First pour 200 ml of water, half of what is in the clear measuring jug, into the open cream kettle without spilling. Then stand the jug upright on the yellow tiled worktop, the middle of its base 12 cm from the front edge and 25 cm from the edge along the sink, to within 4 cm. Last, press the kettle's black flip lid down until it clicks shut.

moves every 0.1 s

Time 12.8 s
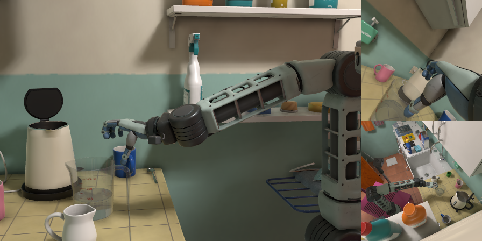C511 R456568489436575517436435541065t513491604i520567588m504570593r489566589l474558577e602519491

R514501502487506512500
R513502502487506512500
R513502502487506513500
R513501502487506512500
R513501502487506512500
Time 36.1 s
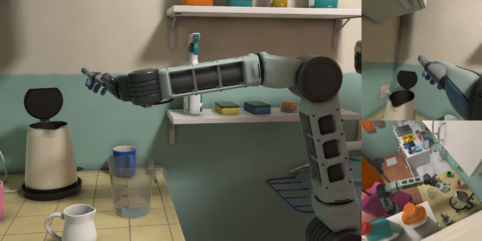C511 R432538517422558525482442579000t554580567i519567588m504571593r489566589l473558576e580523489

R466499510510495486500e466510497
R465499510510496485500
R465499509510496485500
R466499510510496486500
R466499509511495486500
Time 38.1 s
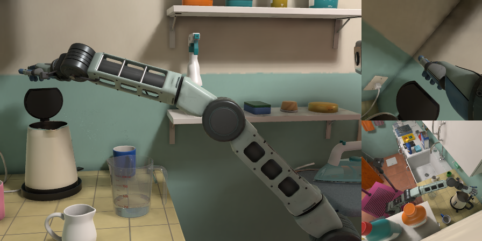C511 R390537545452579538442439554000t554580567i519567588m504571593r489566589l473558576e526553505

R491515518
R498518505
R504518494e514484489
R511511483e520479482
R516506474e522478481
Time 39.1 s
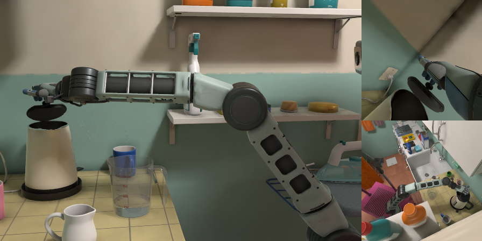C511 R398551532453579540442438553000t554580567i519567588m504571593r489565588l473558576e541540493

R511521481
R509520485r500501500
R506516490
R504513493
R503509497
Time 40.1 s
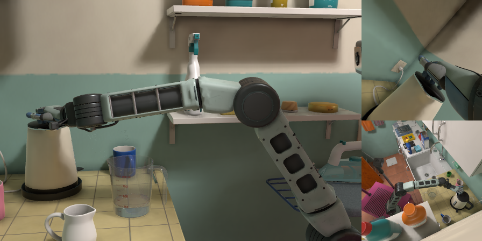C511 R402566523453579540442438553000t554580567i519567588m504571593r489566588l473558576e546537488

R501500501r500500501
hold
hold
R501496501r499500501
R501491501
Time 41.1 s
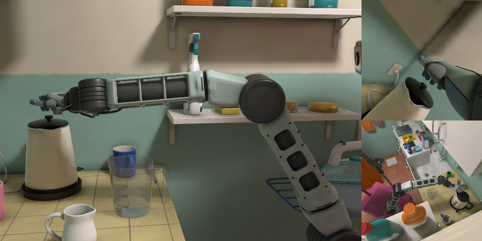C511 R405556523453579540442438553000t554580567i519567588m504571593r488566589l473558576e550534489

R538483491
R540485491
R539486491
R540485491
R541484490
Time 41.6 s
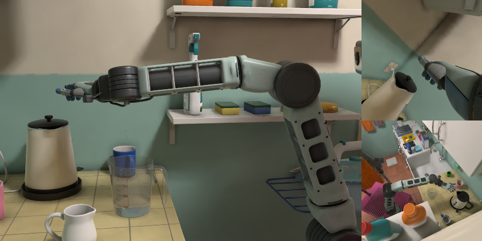C511 R427547518452579540442438553000t554580567i519567588m504571593r489566589l473558576e571525489

R539485490
R536486491500500499500
R526490494
R515494497
R507497498
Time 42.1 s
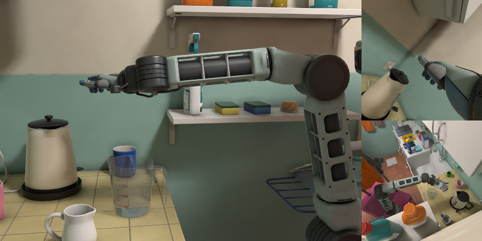C511 R443541514453579540442439553000t554580567i519567588m504571593r489566589l473558576e587521490

hold
hold
hold
hold
hold
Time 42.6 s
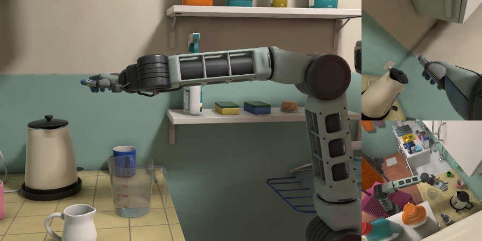C511 R443541514453579540442439553000t554580567i519567588m504571593r489566589l473558576e587521490

hold
hold
hold
hold
hold
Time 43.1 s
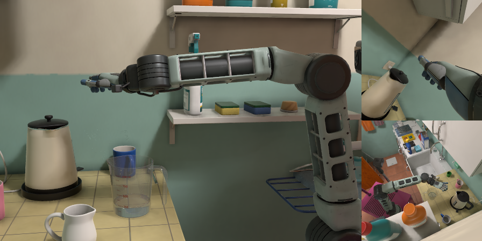C511 R443541514453579540442439553000t554580567i519567588m504571593r489566589l473558576e587521490

hold
hold
hold
hold
hold
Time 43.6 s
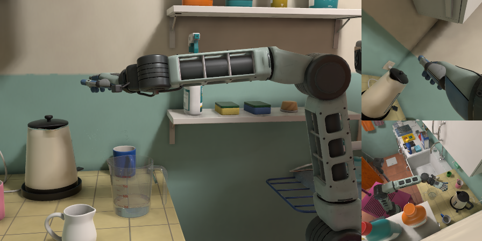C511 R443541514453579540442439553000t554580567i519567588m504571593r489566589l473558576e587521490

done
